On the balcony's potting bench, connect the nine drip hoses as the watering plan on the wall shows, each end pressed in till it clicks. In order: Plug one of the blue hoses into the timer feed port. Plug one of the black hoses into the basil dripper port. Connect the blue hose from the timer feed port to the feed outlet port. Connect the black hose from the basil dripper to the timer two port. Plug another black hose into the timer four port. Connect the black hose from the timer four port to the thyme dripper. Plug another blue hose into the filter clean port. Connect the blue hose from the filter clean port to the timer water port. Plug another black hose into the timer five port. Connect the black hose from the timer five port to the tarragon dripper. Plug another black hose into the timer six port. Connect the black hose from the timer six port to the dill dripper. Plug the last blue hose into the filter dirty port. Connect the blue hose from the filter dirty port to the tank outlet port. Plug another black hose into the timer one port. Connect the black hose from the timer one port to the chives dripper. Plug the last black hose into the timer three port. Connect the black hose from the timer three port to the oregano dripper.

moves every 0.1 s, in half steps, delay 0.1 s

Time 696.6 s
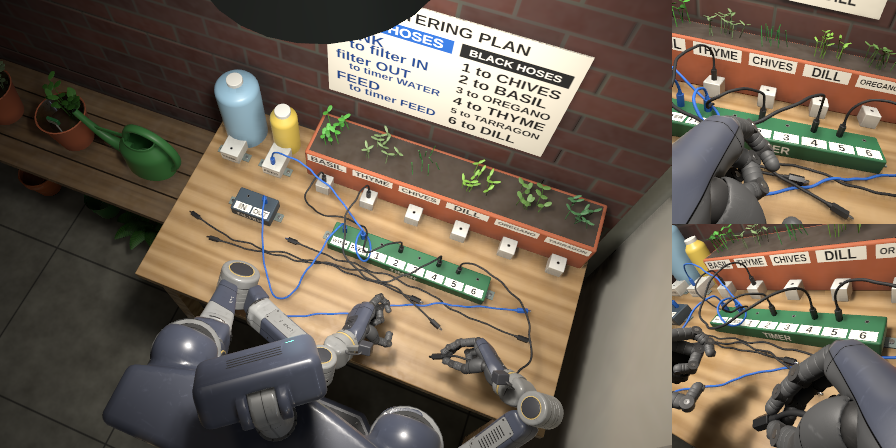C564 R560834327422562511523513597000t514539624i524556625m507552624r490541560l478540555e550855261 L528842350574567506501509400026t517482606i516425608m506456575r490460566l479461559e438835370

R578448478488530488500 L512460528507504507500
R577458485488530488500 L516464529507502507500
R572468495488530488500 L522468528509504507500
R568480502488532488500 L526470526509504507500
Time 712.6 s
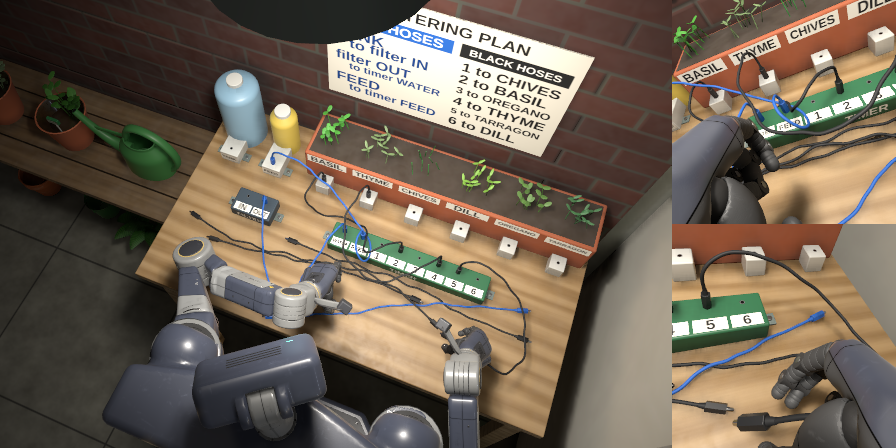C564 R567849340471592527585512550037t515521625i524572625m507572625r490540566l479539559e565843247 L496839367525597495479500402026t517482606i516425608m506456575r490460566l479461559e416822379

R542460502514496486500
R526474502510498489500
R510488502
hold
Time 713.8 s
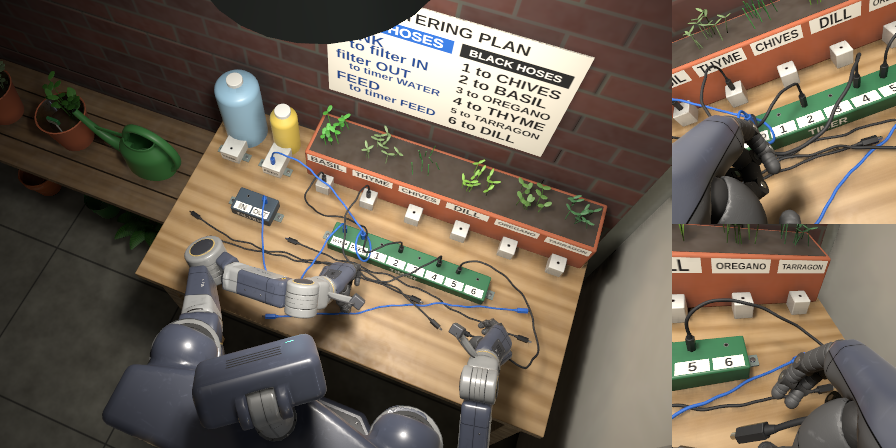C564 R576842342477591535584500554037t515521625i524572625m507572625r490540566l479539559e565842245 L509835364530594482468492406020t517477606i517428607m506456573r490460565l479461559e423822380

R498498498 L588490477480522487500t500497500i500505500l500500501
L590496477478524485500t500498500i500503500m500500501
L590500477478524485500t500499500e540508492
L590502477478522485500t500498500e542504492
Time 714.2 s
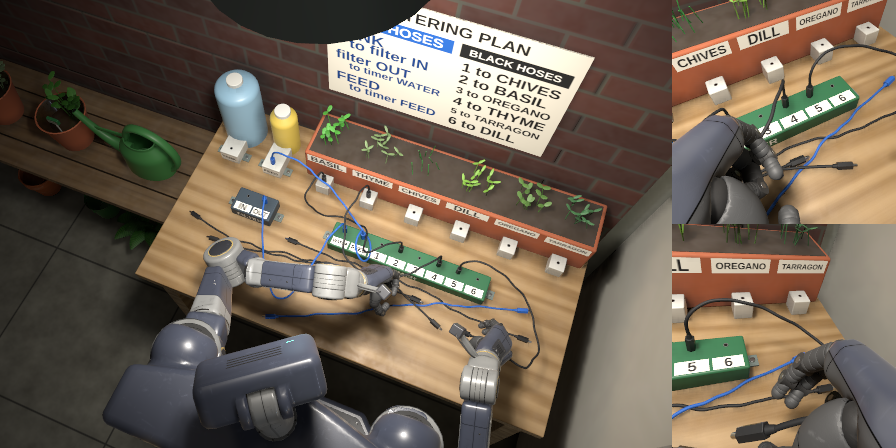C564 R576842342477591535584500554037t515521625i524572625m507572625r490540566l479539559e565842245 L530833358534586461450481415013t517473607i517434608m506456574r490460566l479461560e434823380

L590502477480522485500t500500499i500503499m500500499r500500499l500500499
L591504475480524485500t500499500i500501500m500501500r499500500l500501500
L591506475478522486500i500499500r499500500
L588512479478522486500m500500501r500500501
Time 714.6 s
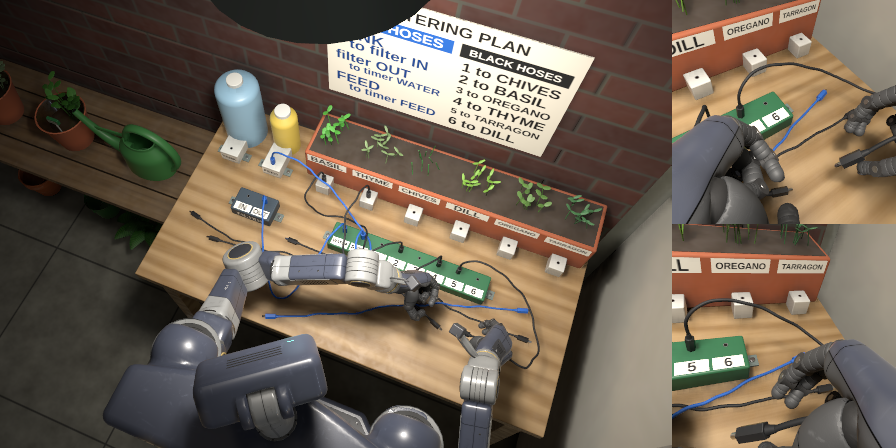C564 R576842342477591535584500554037t515521625i524572625m507572625r490540566l479539559e565842245 L551834353533575442434475429010t517471606i518436607m506457574r490460566l478461560e445824377

L580520480482520487500i500499500r501500500e545502481
L550534487489512490500
L521542495495504495500
L503528496
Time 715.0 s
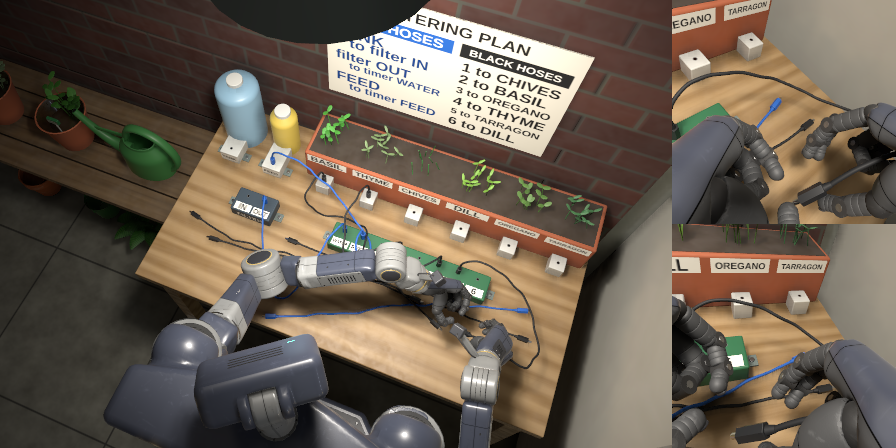C564 R576842342477591535584500554037t515521625i524572625m507572625r490540566l479539559e565842245 L566840349530564430424472441010t517471607i518435608m506457574r490460566l478462560e455826372

L496508497500500498500l500499500
hold
L498500500
hold
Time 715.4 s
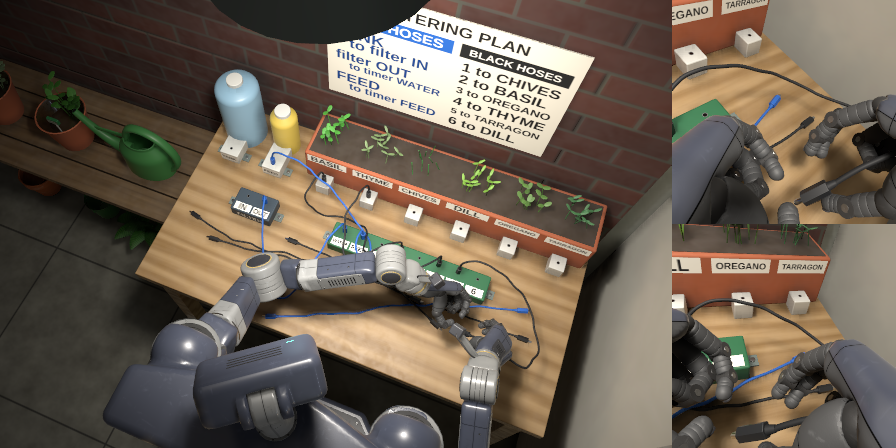C564 R576842342477591535584500554037t515521625i524572625m507572625r490540566l479539559e565842245 L566841349531564430424473442010t517471607i518435608m506457574r491460566l478461560e454827372

hold
L504504486500502500500
L512508476498504498500
L512510474
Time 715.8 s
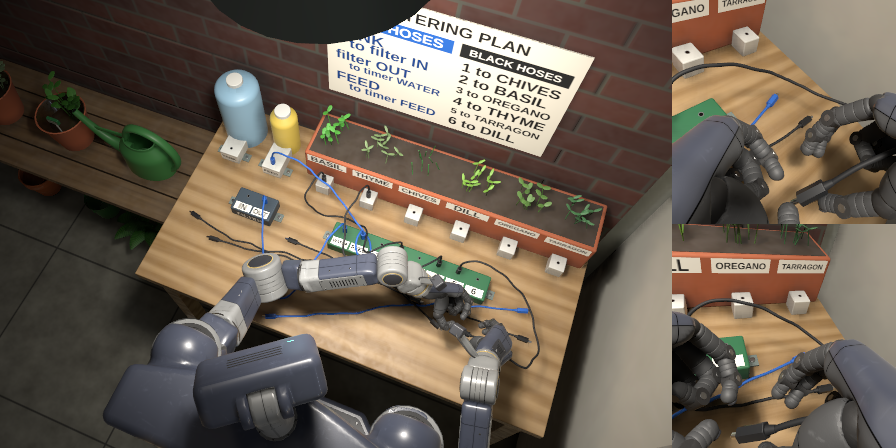C564 R576842342477591535584500554037t515521625i524572625m507572625r490540566l479539559e565842245 L567842347530564429423473442010t517471607i518435608m506457574r491460566l478461560e455827372

L510512477498502500500
L507514479
L503512482
L500506490
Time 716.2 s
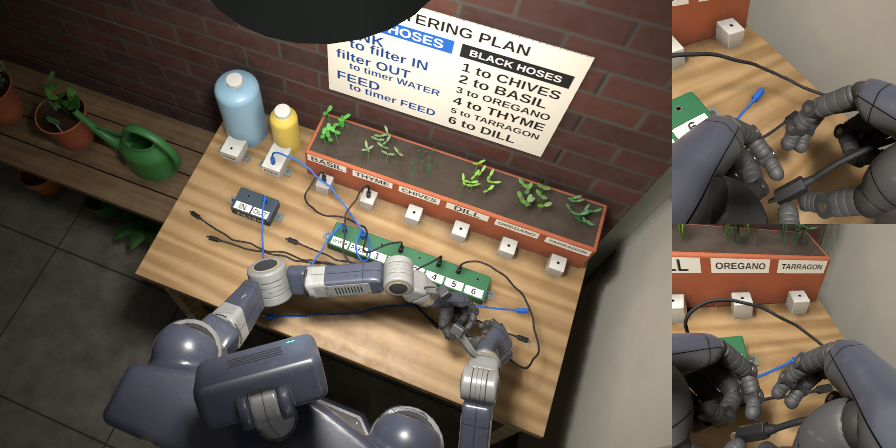C564 R576842342477591535584500554037t515521625i524572625m507572625r490540566l479539559e565842245 L569846342529563428422472444010t517471607i518435608m506457574r491460566l478461560e458829369

hold
hold
Lt500496500i500504500
Lt500495500i500505500
hold
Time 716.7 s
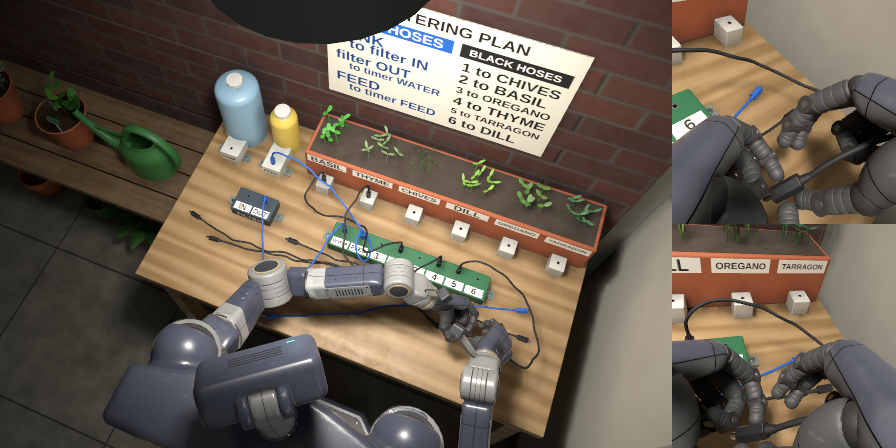C564 R576842342477591535584500554037t515521625i524572625m507572625r490540566l479539559e565842245 L570846342529563428422472444008t517469607i518437608m506457574r491460566l478461560e458829369

Li501505500
Li500505500
Lt500499500i500505500
Lt500501499i500501499
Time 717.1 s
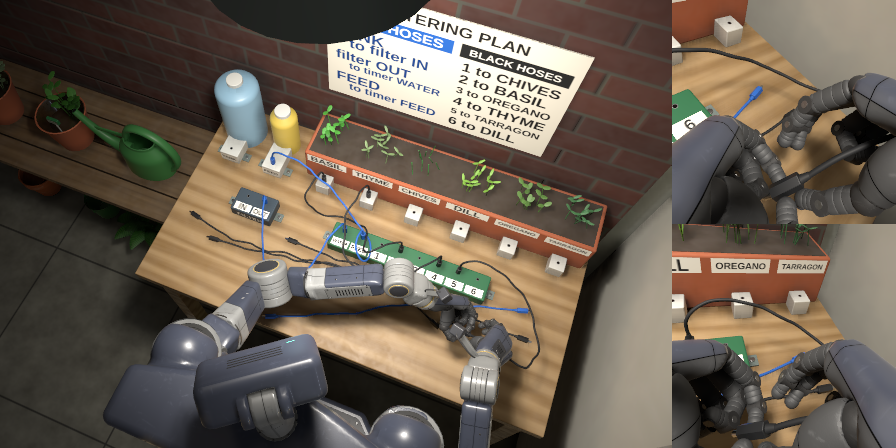C564 R576842342477591535584500554037t515521625i524572625m507572625r490540566l479539559e565842245 L570846342529563428422472444002t517466607i518442608m506457574r491460566l478461560e458829369

Lt501498498i501502498m500500497r500500498l501500498
Lr500500497
Lt501496498i501503498m500500497l501500497
Lm500500497r500500497
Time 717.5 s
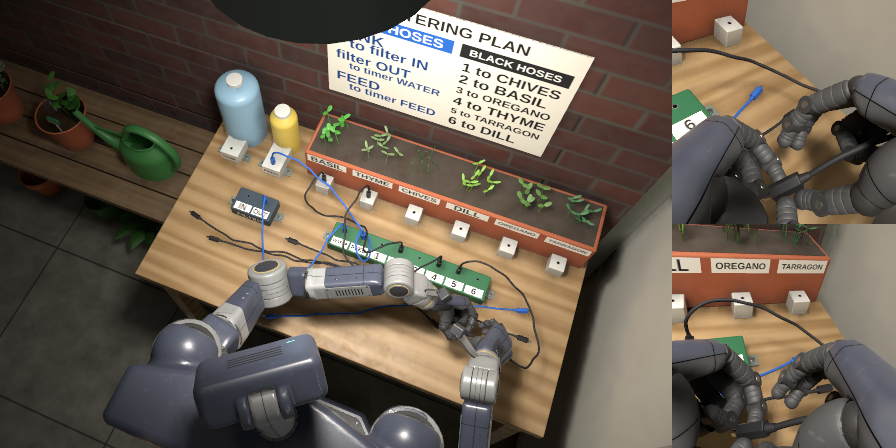C564 R576842342477591535584500554037t515521625i524572625m507572625r490540566l479539559e565842245 L570846342529563428422472444002t518466606i519442607m506457572r491460564l479461558e458829369

Lt500497499i500504499m500500497r500500497l500500498
Lm500500497l500500498
Lm500500497r499500497l500500498
Rt500497500i500505501m500502500r500500501 Lm500500497l500499498
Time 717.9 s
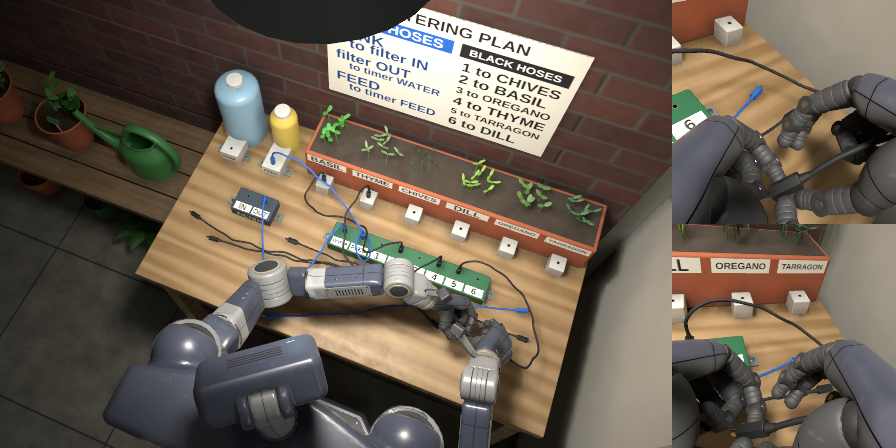C564 R576842342477591535584500554037t515521625i524572625m507572625r490540566l479539559e565842245 L570846342529563428422472444001t518466606i518443608m507456568r491460561l479460555e458829369

Rt500487501i499516502m499511501r500496511l500499504
Rt500475500i498526500m499522501r498511540l500501526 Lm500499498r500499499l500499498
Rt500472498i498525498m498528500r497546554l497524546
Rt500479497i498517497m498523499r497565541l492559539
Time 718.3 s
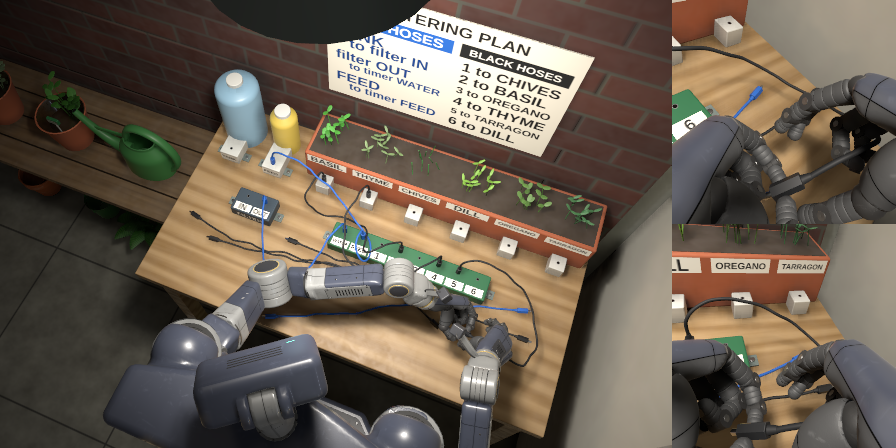C564 R576842342477591535584500554073t515503626i522593627m506589627r489541594l479537576e565842245 L570846342529563428422472444002t518466606i518443608m507456565r490460559l478459553e458829369

Ri499508498r499554515l493563515 Lr500499499
Rt500496499r501523499l496540496
Rr500510498l500515494
Rr500505499
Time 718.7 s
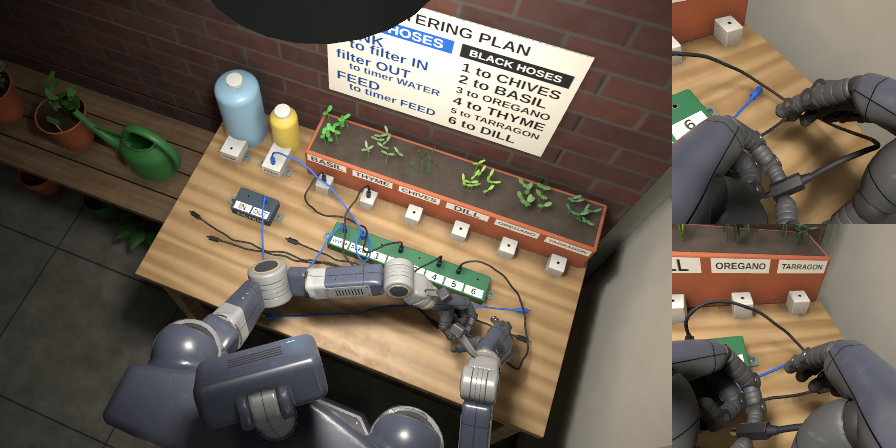C564 R576842342477591535584500554096t515488623i521605624m504606626r488603622l472602603e565842245 L570846342529563428422472444002t518466606i518443608m507455565r490459558l478459552e458829369

Li501504498r500499499
R496496497505496505500 L496498499502496498500t500494498i501506497m500500499
R496490497511490510500 L494498501507492495500l500499499
R497484495514486514500 L490498500509488495500t500493497i501507496m500500499r500499499
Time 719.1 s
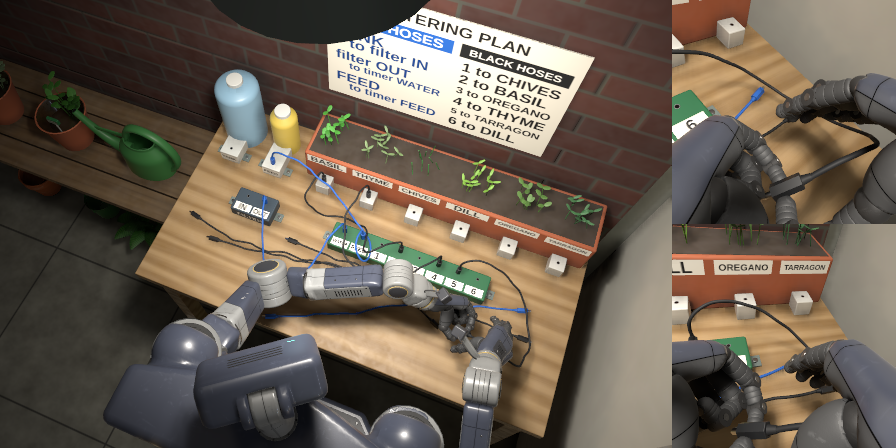C564 R576842342474589537583501556096t515488623i521606624m504606626r487607622l472604602e564842244 L570846342531564430423474442001t517465606i518443608m507455564r490458557l478459552e457829369

R497484495514484516500 L490498500509486495500t501493497m500500499e484506502
R497482495516484517500e475518506 L490498502507486495500e486506502
R498482498516484517500e468530521 L490496502507486493500t501494498
R496484497516484517500e474524522 L491498503509486493500
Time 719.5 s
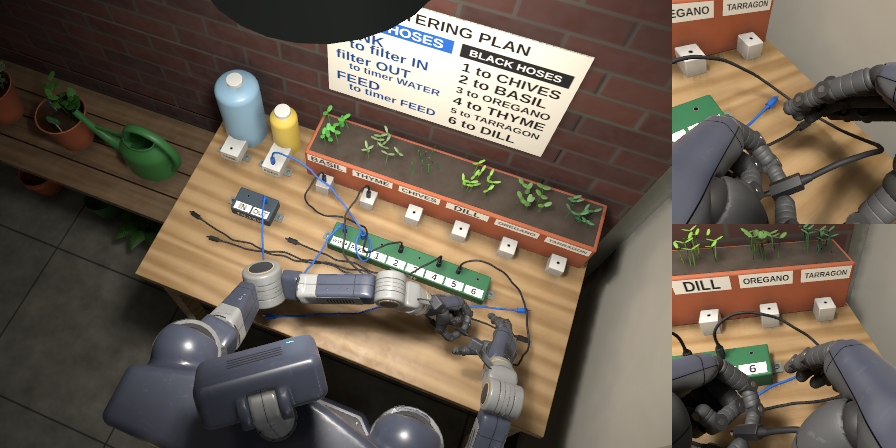C564 R575838341459580542575504566096t515488623i521606624m504606626r487607622l472604602e559844243 L568846343541567438429481433000t517464605i519445607m507455563r490457556l478458551e454831369

R494484497516482517500e481520521 L492498501509486495500i500503500r499500499l500500499
R497484495515484519500e486520524 L490498498509486495500t500497499
R496484497515484519500e490518527 L490498498507486495500t500499502i500501503m500501511r500503510l501503508
R496484497516484517500e492516529 L492498501507488495500t500498502l501503509
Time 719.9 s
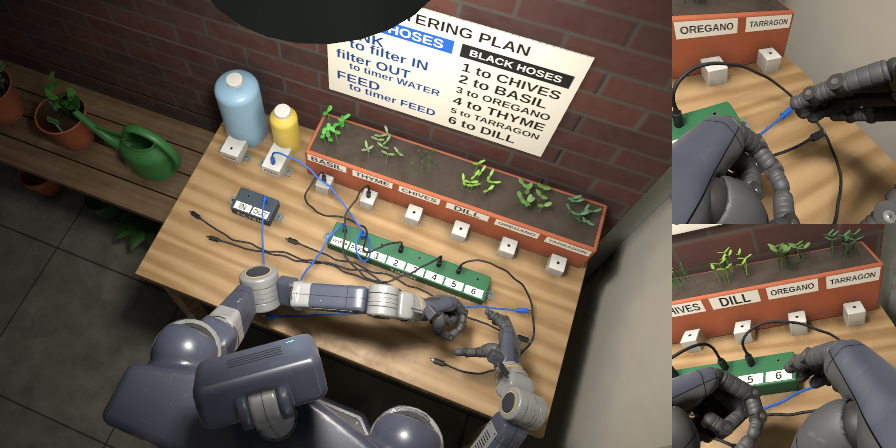C564 R574834341443568545566506575096t515488623i521606624m504606626r487607622l472604602e554849248 L567846343550569447436488424000t518460605i519449606m507456563r490458556l478458551e452834367

R494484497516484517500e494514527 L491498503509488495500t500497501
R496490499511490510500e497508518 L492498501507490497500t500498499i500502499
R496496499504496503500 L496498499502496498500t501495497i501505497m500500499r500499498l500499499
Lt501497497i501504497m500500497r500500497l501500497
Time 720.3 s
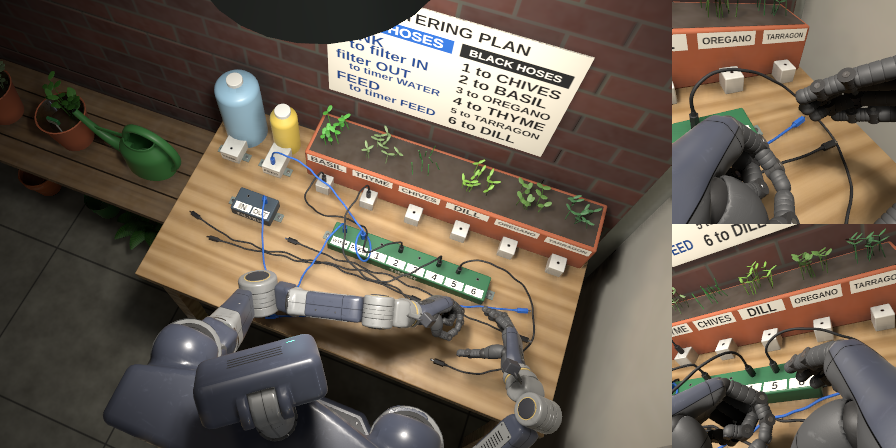C564 R573831341432558545558504582096t515488623i521606624m504606626r487607622l472604602e552852253 L566845344556569455442494419000t517460607i519448608m507457574r490460566l479461560e451837365

R498498498 Lt500498498i500503498m500500497r500500497l501500497
Lt500498499m500500497r500500497l501500497
R496498499 Lm500500497
Li500502499r500499498l500499499
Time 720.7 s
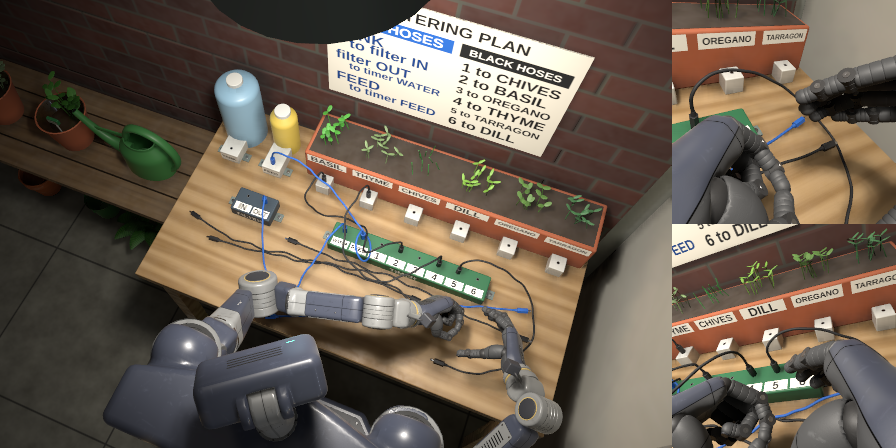C564 R573831341432558545557504582096t515488623i521606624m504606626r487607622l472604602e553852253 L566845344556569454442494419000t517460606i519449607m507456570r490460562l479461556e451837365

Ll500499499
hold
Lt500498499
hold
Li500501499
Li501501499
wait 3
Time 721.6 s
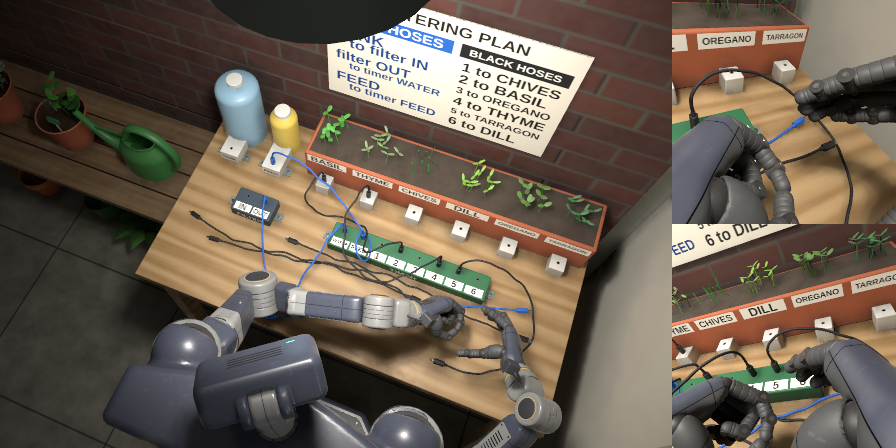C564 R573831341432558545557504582096t515488623i521606624m504606626r487607622l472604602e552852253 L566845344556569454442494419000t517460606i520449608m507456568r490459561l479460555e451837365

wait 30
Li500502499
hold
hold
hold
hold
hold
hold
hold
hold
hold
hold
hold
hold
hold
hold
hold
hold
hold
hold
hold
hold
hold
hold
hold
hold
hold
hold
hold
hold
hold
Ri501500500r500493501l500499500
Ri502500500m501500499r500466498l501482506
Rm502500499r502438473l505452500
Ri502500500m502500500r502446452l507438475
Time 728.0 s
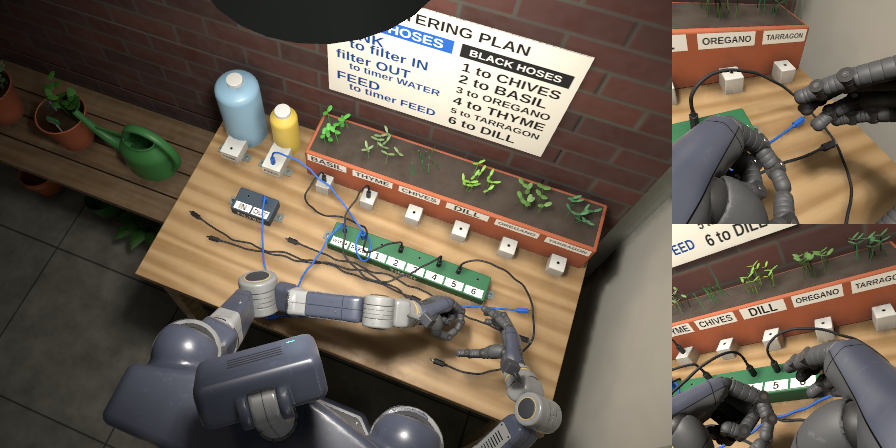C564 R573831341432558545557504582096t515488623i523605624m505606625r487569617l474582608e552852253 L566845344556569454442494419000t517460606i520449608m507456568r490459561l479460555e451837365

Rr503471452l505457455
Rl503483461
Rl500501481
Rl500501494
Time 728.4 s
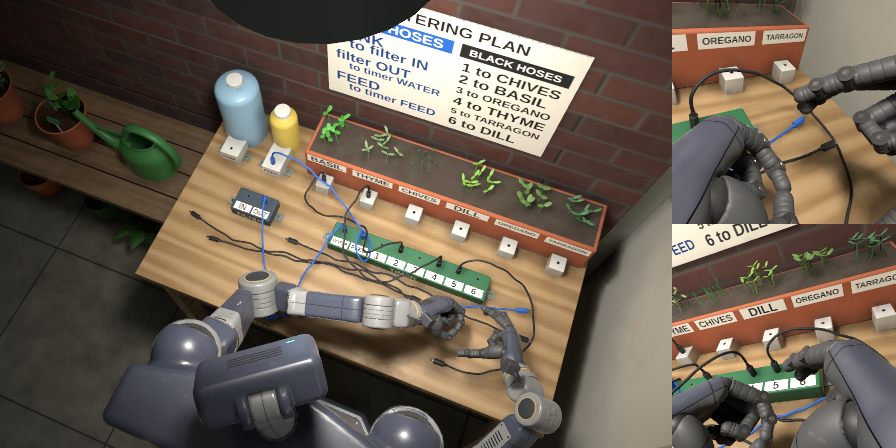C564 R573831341432558545557504582096t515488623i524605624m506606625r490540570l479538565e552852253 L566845344556569454442494419000t517460606i520449608m507456568r490459561l479460555e451837365

Rr500500498l500501497
Rr500501496l501500498
hold
R498502498500496500500t500512501i500489501m500493500r500500498 L496498497504500503500t500499499i500501499
R500506498500490500500t500517501i500484501m500488500 L493498493509500509500t500503500i499495500m500500502r500500502l500500502
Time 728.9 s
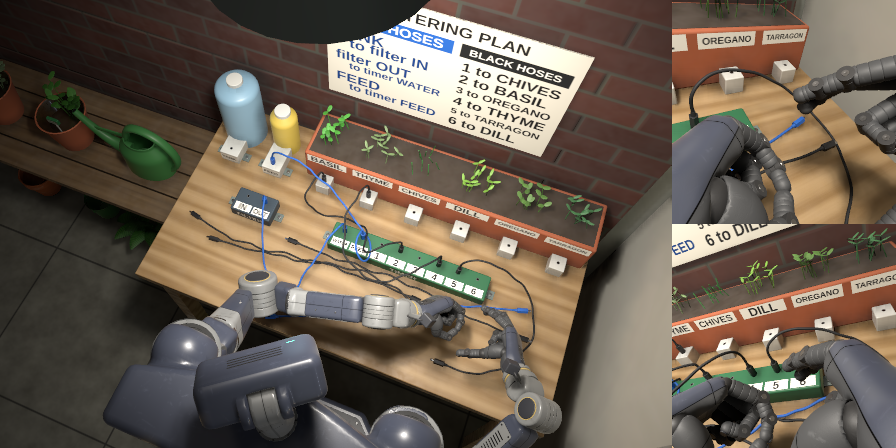C564 R573831341432558544557504582096t515488623i524605624m506606625r490540566l479539560e552852253 L566845344556570455442494419000t517460606i520449608m507456568r490459561l479460555e451837365

R503510496502484502500t500515501i500486501m500488500e512498512 L490500486516500517500t500509500i499488500m500500505
R505514495501478504500t500513500i500488500m500488500e514500516 L489502482521502523500t500512502i498486501m499500506
R505518495502476502500t500514500i500488500m500488500 L487502482522502526500t500509501r500500502l500500502
R505518495502474502500t500513500i500489500m500488500 L487500482522502526500t500504500i499496500
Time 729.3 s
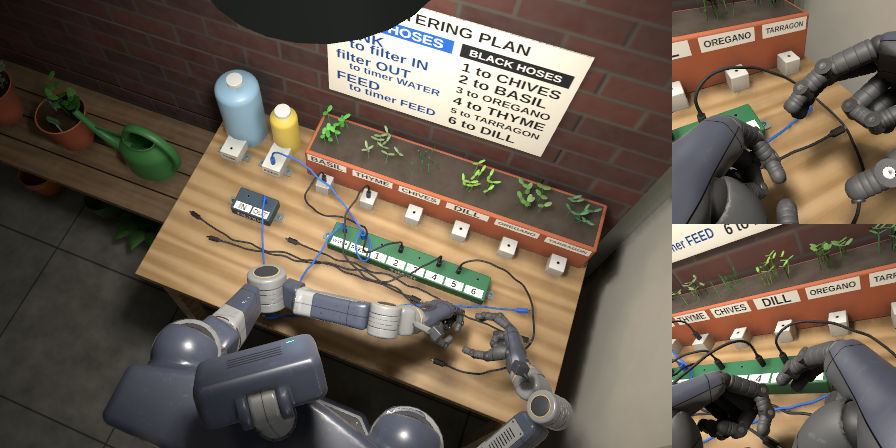C564 R574835339425557533543504590061t515510624i524583625m506588625r490540566l479539560e556851255 L564846341542584465442496419010t517471607i518435608m506457574r490459563l479460557e458830367

R503518494502474502500t500511500i500488500m500488500 L487500482522502526500r500500502
R503516494502474502500t500509500i500489500m500488500 L487502482522500526500r500500502l500501501
R503516494500474502500t500508500i500495500m500488500 L487504482522500526500
R505518495500474502500t500502500i500496500m500495500e539476498 L487504480522502526500e550460489
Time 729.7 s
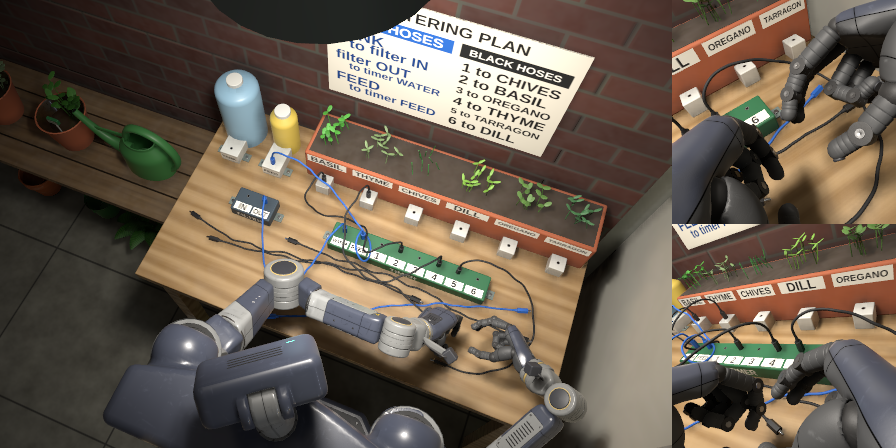C564 R575838338419555520526504596037t515522624i524571625m506575626r490540566l479539560e561849256 L561847338526594478442498419012t517472607i518434608m506457575r490459565l478460558e466824367

R505518495501474504500t500502500m500495500e536476500 L487510480522502528500l501500501
R503518494501474504500t500502499i500496499m500498499l500500499e533480509 L487522480522502528500
R503518496502474502500t500501500i500499500m500498500 L487540482521502523500
R503516496500476502500t500502500i500498500m500499500 L490562488514500514500
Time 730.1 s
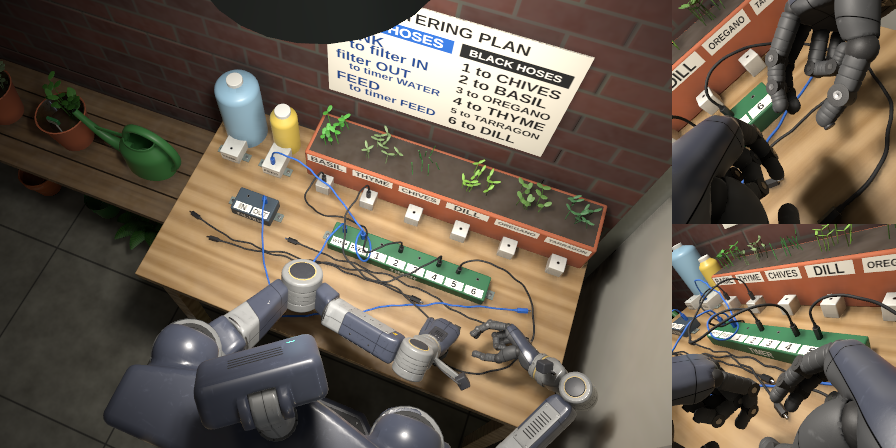C564 R576842336415552503506504600028t515525624i524568625m506569625r490540566l479539560e569844257 L558852335506600494441499419012t517472607i518434608m506457575r490459566l479461559e476817363

R501514496500478502500t500500501i500501500 L493574493509500507500
R501512496502482500500e523482508 L494568497
R500508498502488500500i500501500e518484501 L496548497
R498502498 L498522500500500500500t500499500
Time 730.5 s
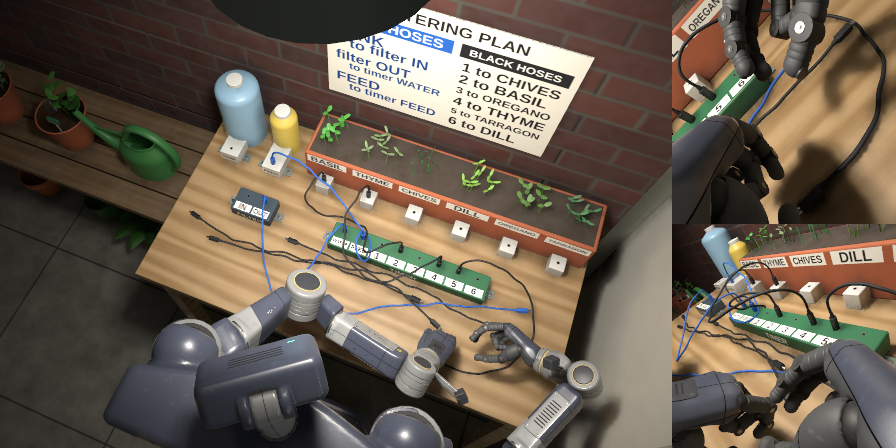C564 R578846335415551489490503599028t515525625i524568625m506568625r490540566l479539559e575840260 L557868334500600500441501419012t517472607i518434608m506457575r490459566l479461559e477822359

L498504498
hold
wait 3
R496500499
hold
